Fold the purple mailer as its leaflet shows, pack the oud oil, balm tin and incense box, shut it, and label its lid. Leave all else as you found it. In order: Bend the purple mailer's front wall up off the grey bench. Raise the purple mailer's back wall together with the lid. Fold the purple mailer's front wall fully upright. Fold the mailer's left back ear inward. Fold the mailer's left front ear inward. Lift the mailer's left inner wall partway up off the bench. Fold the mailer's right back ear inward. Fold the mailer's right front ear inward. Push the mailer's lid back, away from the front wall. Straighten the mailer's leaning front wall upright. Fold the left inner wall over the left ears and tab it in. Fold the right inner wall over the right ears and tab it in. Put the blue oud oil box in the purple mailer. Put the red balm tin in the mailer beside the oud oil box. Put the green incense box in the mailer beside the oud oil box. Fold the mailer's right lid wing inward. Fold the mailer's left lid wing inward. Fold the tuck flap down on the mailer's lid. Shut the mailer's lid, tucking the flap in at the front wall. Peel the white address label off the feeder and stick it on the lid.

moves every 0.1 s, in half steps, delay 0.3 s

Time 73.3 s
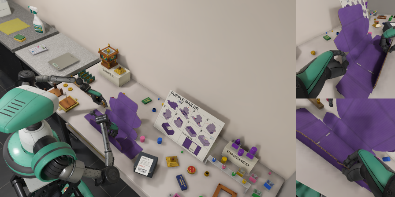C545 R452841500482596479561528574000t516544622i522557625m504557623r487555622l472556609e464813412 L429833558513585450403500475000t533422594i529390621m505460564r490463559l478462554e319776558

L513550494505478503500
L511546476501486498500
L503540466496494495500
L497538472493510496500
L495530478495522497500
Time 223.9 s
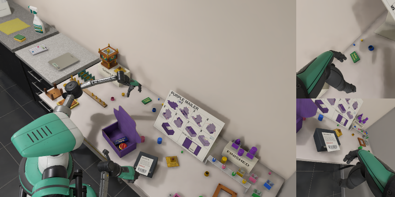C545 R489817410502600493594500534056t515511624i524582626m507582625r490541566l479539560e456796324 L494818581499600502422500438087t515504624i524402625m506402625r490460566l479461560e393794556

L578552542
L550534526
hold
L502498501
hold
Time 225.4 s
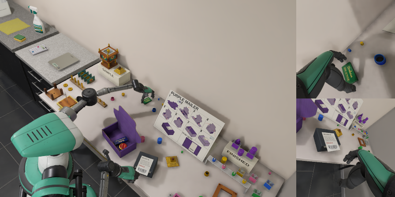C545 R489817410502600493594500534056t515511624i524582626m507582625r490541566l479539560e456796324 L518845593500600503421502438086t515503624i524402625m506402625r490460566l479461560e419800547

L498506499
L498508499
Lt500496500i500503500m500503500
L499504502t500491500i500508500m500508500
L499502502t500487500i500512500m500512500
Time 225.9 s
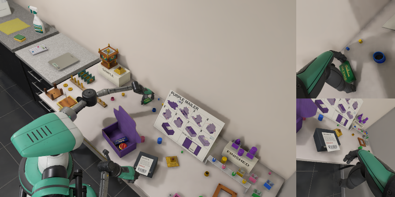C545 R489817410502600493594500534056t515511624i524582626m507582625r490541566l479539560e456796324 L518849593501600503421502438086t515503624i524402625m506403625r490460566l479461560e419802547

Lt500486500i500512500m500512500
L500504500t500496501i500501500m500501500
Lt501492501i500501500m500501500r500500498l500500499
Lt501487500i500503500m500503499r500500497l501500497
L501506503t501487500i500505500m500505500r500500497
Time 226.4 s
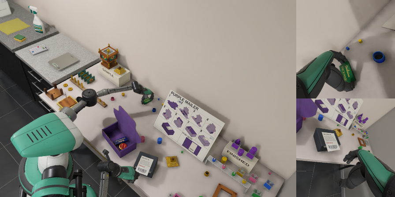C545 R489817410502600493594500534056t515511624i524582626m507582625r490541566l479539560e456796324 L518849593500600503421502438067t515496624i524414625m506413625r490460566l479461560e419802547

Lt501487500i499506500r500500497l501499497
Lm500506500r500500497
L500498500500500500500r500500497l500500498
L500488500i500506500m500505499r500500497l500500498
L502472501501500498500
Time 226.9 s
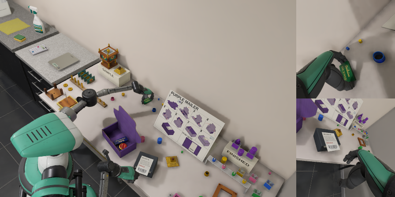C545 R489817410502600493594500534056t515511624i524582626m507582625r490541566l479539560e456796324 L518849593500600502421502438066t515494625i524413625m506413625r490460563l479460556e419802547

L500446500r500499497l500499498
L493428496
L463436483
L428456467500504500500r499499499l500499498
L405468462
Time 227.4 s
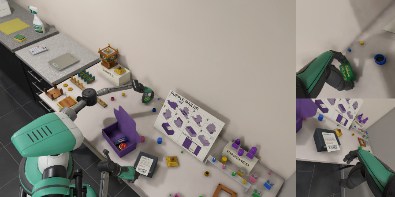C545 R489817410502600493594500534056t515511624i524582626m507582625r490541566l479539560e456796324 L518844594501600503421502438065t515494625i524413625m506413625r490460559l479460553e419800547

L403470458497506501500
L404468456497506501500r500499499
L407470456499506502500
L406470457499504502500
L406470457499504502500
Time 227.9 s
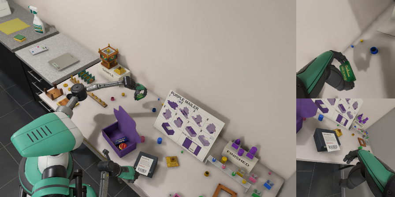C545 R489816410502600493594500534056t515511624i524582626m507582625r490541566l479539560e456796324 L501832586502600503420503440065t515494625i524413625m506413625r490459557l478458551e398798555

L404468456496506502500
L406468457496506502500
L406468457499506502500e418506487
L412472459499504502500e426512482
L443482474
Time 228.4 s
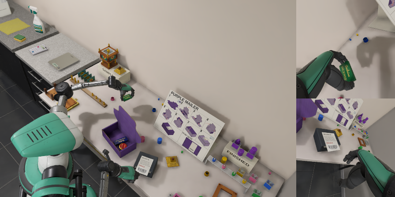C545 R489817410502600493594501534056t515511624i524582626m507582625r490541566l479539560e456796324 L477824575502600503417503444065t515494625i524413625m506413625r490458556l478458551e373797557

L478494490
L498500499
L500500500499502502500
L500500500
hold
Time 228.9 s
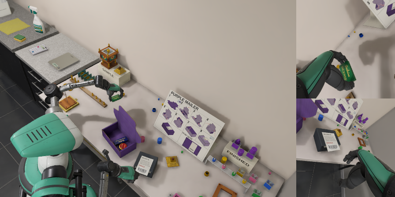C545 R489816410502600493594500534056t515511624i524582626m507582625r490541566l479539560e456796324 L460818567502600503416503446065t515494625i524413625m506413625r490458556l478458551e358799553

R498498499 L498498499
R498488499e502502504 L497488501e494480498
R498470499501500498500e502498508 L497470501e489454498
R497454501e501490513 L498454499501500498500e489436498
R496444499e499482516 L497442498e491432499
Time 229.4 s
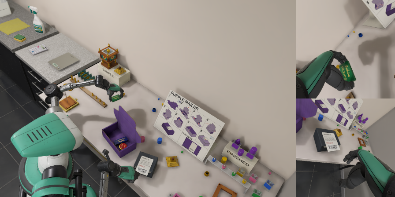C545 R489816410502600493594500534056t515511624i524582626m507582625r490541566l479539560e456796324 L460818567501600503416502447065t515494625i524413625m506413625r490458556l478458551e358799553

R498448499e496474514 L497446498e493432500
R500454500e492470509 L500454500e494436498
R502458501e492470509 L502458501e496442499
R502456501e493472510 L502456501e497444501
R501458498e493472510 L500458500e497444501
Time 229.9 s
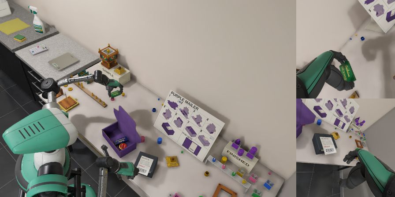C545 R489806410503600494594499534056t515511624i524582626m507582625r490541566l479539560e456793327 L460808567502600503415503447065t515494625i524413625m506413625r490458556l478458551e356784553

R501464498e493476510 L500464500e498450499
R502470501e493484510 L502470501e500454500
R502482501499500502500e492490509 L503482499e498454499
R503494499e494502508 L503494499499500502500e498470499
hold
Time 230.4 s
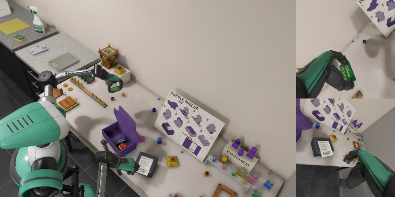C545 R489795410503600493594500534056t515511624i524582626m507582625r490541566l479539560e454785330 L460797567502600503415503447065t515494625i524413625m506413625r490458556l478458551e356770553

L500502500
hold
hold
B499500502
R497498501 B496499512
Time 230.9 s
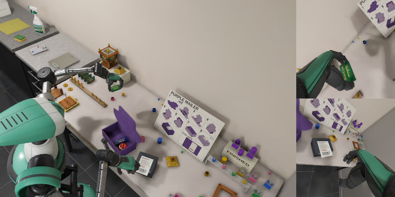C545 R489792410502600493594501534056t515511624i524582626m507582625r490541566l479539560e453785331 L460794567501600502415502447065t515494625i524413625m506413625r490458556l478458551e356764553

B492496527
B487494543
B483492556
B479491566
B478489573
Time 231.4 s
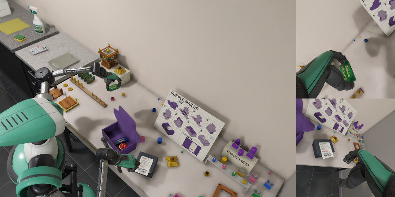C545 R489792413502600493593501537056t515511624i524582626m507582625r490541566l479539560e455785333 L454794570500600502417502444065t515494625i524413625m506413625r490458556l478458551e350764551

B477489575
B479489573
B480491566
B483492557
B487494544
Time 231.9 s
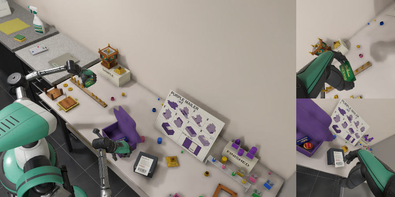C545 R479792433504600493582501558056t515511624i524582626m507582625r490541566l479539560e466785347 L409794577500600502433502426065t515494625i524413625m506413625r490458556l478458551e312764535

B492496529
B496499513
hold
hold
hold
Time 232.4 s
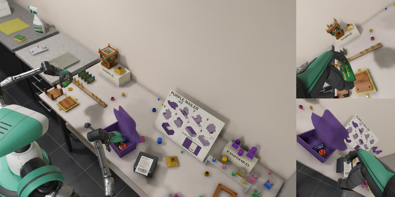C545 R469792446505600494570500572056t515511624i524582626m507582625r490541566l479539560e472785360 L374794575500600503448502415065t515494625i524413625m506413625r490458556l478458551e287764516

hold
hold
R537514513512500510500t500505500i500495500m500496500 L539510480500510500500
R578528527522502522500 L579522461500520500500
R603534529527502528500t500501500i500499500m500499500 L602530447500526500500
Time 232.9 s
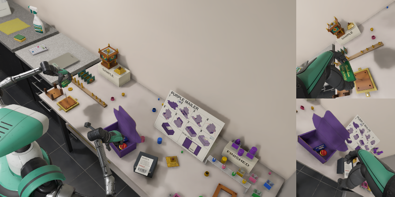C545 R469792447505600494569501572056t515511624i524582626m507582625r490541566l479539560e472785361 L373794575500600502448502415065t515494625i524413625m506413625r490458556l478458551e286764516

R606530529530502527500t501506499i500498499m500497499r500500499l500500499 L601528442500528500500
R604528528530504527500t500502500i500499500m500499500r500499500l501500500 L592528436500528500500
R600528530530504527500t500503500i500497500m500498500 L587528433500526500500
R599530534530502527500t500499500i500500501m499500500 L584528431500526500500
R600532537530502527500t500499500i500501500 L583528428498526499500
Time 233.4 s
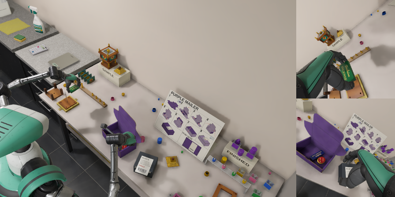C545 R486798453488599511570501571048t515515624i524578625m507579625r490541566l479539559e470790355 L391799566500600502435502424065t515494625i524413625m506413625r490458556l478458551e295771523

R597534542530504527500i500501500 L580528426499526497500
R591536548530504527500 L578530422499526497500e558530514
R577540561528504526500 L574530420500526500500e566526512
R559544570528504526500m501500500 L574528420500526500500
R525550581528504526500 L573530419500526500500
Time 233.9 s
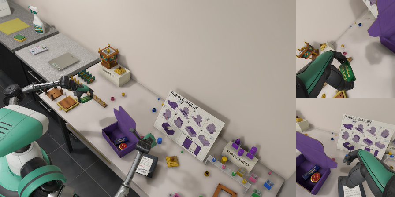C545 R511805463465587535571500570046t515517624i524578626m506577625r490540566l479539560e469797363 L413807548501600502419502442065t515494625i524413625m506413625r490458556l478458551e310781529

R498548580528504523500 L573532419498526499500
R486532553519504515500 L571530418499526497500
R491512521508502506500 L571532418499526497500
L571532418501526498500
L572534420500526500500
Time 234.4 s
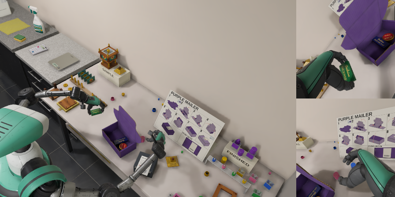C545 R521816482448565555573501568046t515516624i524578626m507577625r490540566l479539560e467801383 L433815527501600502408501462065t515494625i524413625m506413625r490458556l478458551e329790531

L573536421500526500500
L569534428498524499500e570516477
L544520455499516497500
L515506484
hold
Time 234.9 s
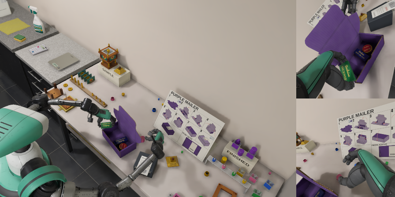C545 R520817485447562558574500568046t515516624i524578626m507577625r490540566l479539560e466803384 L452824507501600502401501485065t515494625i524413625m506413625r490458556l478458551e348797527

hold
R500498500
hold
hold
R500498500
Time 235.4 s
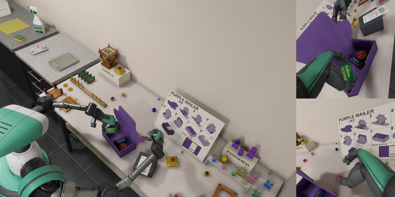C545 R520817485447562558574500568046t515516624i524578626m507577625r490540566l479539560e466803384 L458826501502600502400502492065t515494625i524413625m506413625r490458556l478458551e354798525

hold
L499498502
hold
hold
R500498500 L511508509
L532526528502500501500
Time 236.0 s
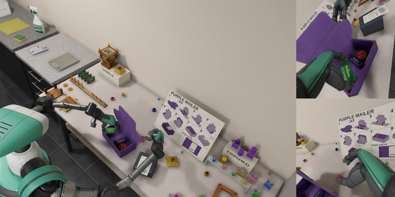C545 R520817485447562558574500568046t515516624i524578626m507577625r490540566l479539560e466802385 L458826501502600502400502492065t515494625i524413625m506413625r490458556l478458551e354798525

L537550531
L524570518
L507576504
L498564499
L497546498
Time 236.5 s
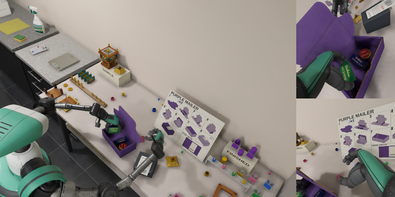C545 R520817485447562558574500568046t515516624i524578626m507577625r490540566l479539560e466802385 L463833506501600502400501491065t515494625i524413625m506413625r490458556l478458551e357799524

L498532499500500500500
L498522499
L500514500
R500500500 L500512500
L498510499
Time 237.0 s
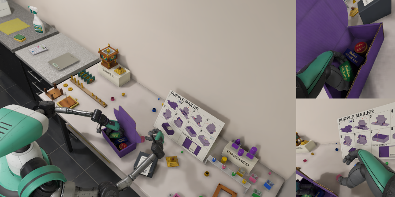C545 R520817485447562558574500568046t515516624i524578626m507577625r490540566l479539560e466802385 L463847506501600502400501492065t515494625i524413625m506413625r490458556l478458551e355805521

L498508499
hold
hold
L500500500t501491500i499505500m500504500r500499500
L497498501498500499500t500497500i500501500m500501500
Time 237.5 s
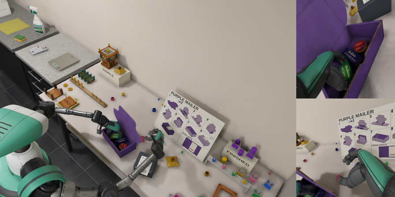C545 R520817485447562558574500568046t515516624i524578626m507577625r490540566l479539560e466802385 L463848506501600502400501492065t514494625i524413625m506413625r490458556l478458551e355806521

Lt500501500i500499500m500499500r500501500
L498496499t500501500i500499500m500499500r500501500
L500476500t500502500i500498500m500498500
L500450500t500502500i500498500m500498500
L502420501
L499406497500498500500t501498500i500503500m500503500r500502510l501503509
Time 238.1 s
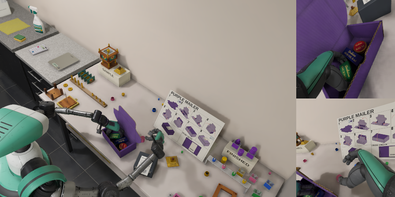C545 R520817485447562558574500568046t515516624i524578626m507577625r490540566l479539560e466802385 L463848506501600501400501492069t514496625i524412625m506411625r490458556l478458551e355806521

L497414483500488500500t501492500i500509500m500509500
L492432468500474500500t500489500i500512500m500512500
L496448455499468502500t500489500i500512500m500512500
L505456448499466502500t500490500i500512500m500512500
L515472441499466502500t500490500i500512500m500512500e555488479
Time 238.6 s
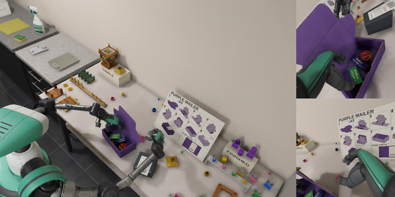C545 R520817485447562558574500568046t515516624i524578626m507577625r490540566l479539560e466802385 L463829504502600501401502486061t515492625i524417625m506416625r490460565l479461559e357800523

L517490434499466502500t500490500i500505500m500505500
L516510436499466502500t500491500i500505500m500505500
L515524438499466502500t500498499i500503499
L511536443500466500500t500499500i500502500m500502500
L508538448502468501500t500498500i500501500
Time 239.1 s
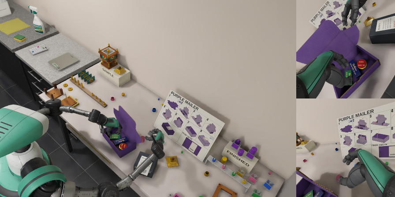C545 R520817485447562558574500568046t515516624i524578626m507577625r490540566l479539560e466802385 L465821489501600500410501457029t515476625i524432626m506432625r490460566l479461560e368798519

L503526466502480501500t500493499i500502500m500502499r500499499l500500499
L502510487t500499500i500501500m500501500r500499500l500499500
Lt499500500i500499500l500500501
Lt500502500m500499500l500500501
L499502502t500498500i500503500m500502500
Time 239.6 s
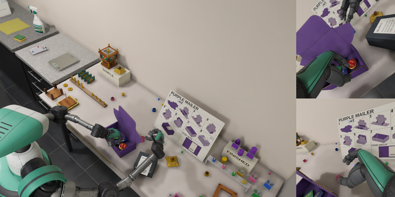C545 R520817485447562558574500568046t515516624i524578626m507577625r490540566l479539560e467802385 L467829477500600501423501436020t515470624i524436625m506435625r490460566l479461559e379802509

R499500502 L496524499497500501500t500497500i500502500l500500499
R498500503 L494546498t501488497i499506498m500506498r500500498l500500498
R498500506 L494546498t500497500i500504500m500504500r500501500l501500500
L498530499t500498501m500504501
L498520499i500502501m500503501r500500501l500500501
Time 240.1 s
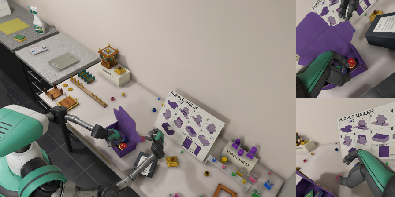C545 R520817485447562558574500568046t515516624i524578626m507577625r490540566l479539560e466802385 L467832477500600499423500436017t515469624i524437625m506437625r490459566l479461560e378803509

R500500500 L500516500t500498500i500504500m500505500
L500510500t500495500i500505500m500505500
Lt500495500i500505500m500505500
Lt500496500i500505500m500501500
Lt500498499i500503499m500502499
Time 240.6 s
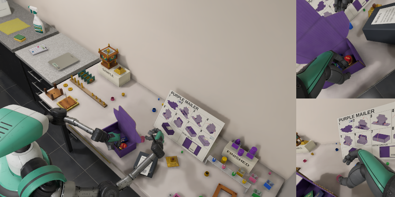C545 R520817486447562558574500568046t515516624i524578626m507577625r490540566l479539560e466802386 L467839477500600499423500436006t515465624i524443625m506444625r490460566l479461560e376806508

Lt501485494i498507497m499508496r500500498l500500498
Lt503472487i497512494m499514492r500500497l501500497
R497498501 L498500499t505466482i496516492m498517490r500500497
Lr500500497l501499497
R498500499 Lt504466482r500500497
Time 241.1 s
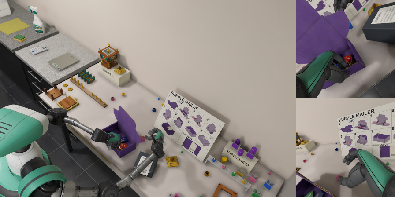C545 R520817486447562558574500568046t515516624i524578626m507577625r490540566l479539560e466802386 L466840477500600499423499436000t515461624i524448625m506447625r490460565l478461559e376807508

Lr500500497l500500498
Lr500500497l500500498
hold
R489502495 L501502498r500499497l500499498
R470506487 L501506498
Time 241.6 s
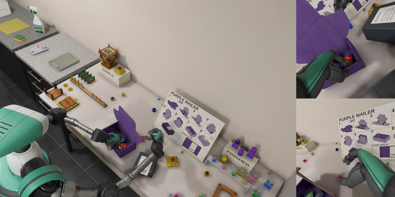C545 R520817486447562558574500568046t515516624i524578626m507577625r490540566l479539560e466802385 L466840477500600499423500436000t515460624i525448625m507447625r490460560l479460555e376807508

R459506478 L498508499e498496503
R459502471 L498508499t505466482r499499499l500499498
R460502469
R458506472
R456508480 Lr500499499
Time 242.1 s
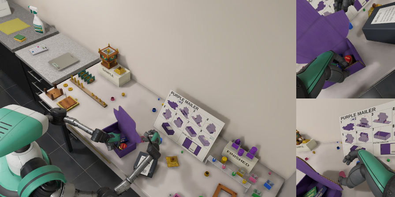C545 R514818483447562558574500568046t515516624i524578626m507577625r490540566l479539560e465806380 L466840477501600500423500436000t515460624i525448625m507447625r490459557l479459552e376806508

R456506490
R458504506
R462502518t501497501
R466498530t501498501i500498500m500499501
R471496536
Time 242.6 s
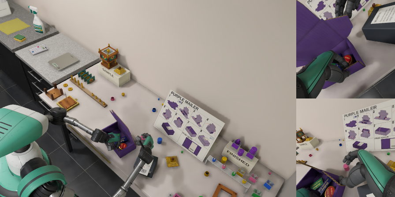C545 R503819477447562558574500568043t514519624i524578626m507577625r490540566l479539560e462812368 L466840477500600500423500436000t515460624i525448625m507448624r490458556l478458551e376806508

R478496541t501499501i500496500m500496500
R485498538t501503500r500501499
R491500532t502512498i499492499m499493498r500501498l500501498
R496500524t503522493i499487497m499488496r500500497l500500497
R497500519t502521493i499487497m499488496r500500497l500500497
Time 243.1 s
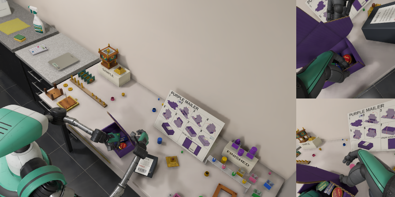C545 R496818485446562558573500568036t514524624i524574626m507575626r490540566l479539560e462813370 L466840477500600500423500436000t515460624i525449624m507448624r490458556l478458551e376806508

R498500513t502518493i499489497m500489497r500500497l500500497 Lt506466481r500499500
R501500510t501510496i499492498m500492498r500500497l501501498
R502500508t501506498i499494499m500494499r500500497l501501498
R500500507t500499502i500496500m500499501r500500497l500501498
Rt498475509i501505503m501507505r500500505l500499504
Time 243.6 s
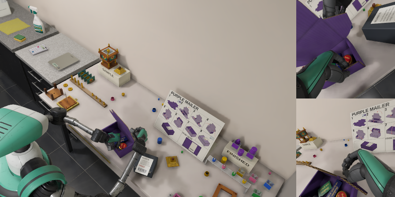C545 R495818490446562558573500568000t517550616i523559622m506559621r490540562l479539556e462813375 L466840477500600499423500436000t515460624i525449624m507448624r490457556l478458551e376806508

Rt498472508l500499505
Rt498483505i501502501m500503502l500499505
Rt499498501m500499500
Rt500507500i500497500m500497500
Rt500507499i500499500m500499500
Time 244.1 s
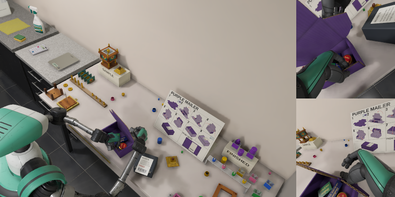C545 R495818491446562558573500568015t515532624i523562625m506562625r491540564l479539558e462812376 L466840477500600499423500436000t515460624i525449624m507448624r490457556l478458551e376806508

R500500500t501515496i499495499m500495498r500500499l500501499
Rt502521492i498490497m499491496r500500497l501500497
Rt502518493l501500497
Rt503519490i498489495m499490495r500500497l501500497
Rt502512495i499493497m500495498r500500497l501500497
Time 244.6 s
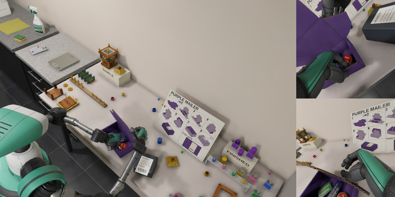C545 R495818491447562558573500568001t515541623i523558625m506558624r490540565l479539559e462812376 L466840477500600500423500436000t515460624i525449624m507448624r490457556l478458551e376806508

Rt501503499i500497499m500499500
Rt500495502i501500500m501503502r499500497l500500498
Rt500493502i501502501m500503502r499500497l500500498 Lt507466481m497515492
Ri500501501r500501498l500501499
Rt500501500i500498500m500499500r500502500l500501500
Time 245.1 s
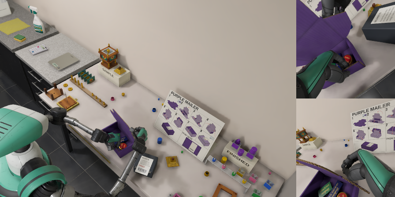C545 R495818491447562558573500568000t516547621i523556624m506554623r491540560l480539554e462812376 L466840477500600499423500436000t515460624i525449624m507448624r490457556l478458551e376806508

Rt502517493i498490496m500492496l500501501
Rt504528485i497485493m499486492r499501500l500501500
Rt503523488i497487494m499489494r500501498l500501498
Rt502512494i499492497m500494498
Rt501502499i500496499m502500501r500501497l500501498
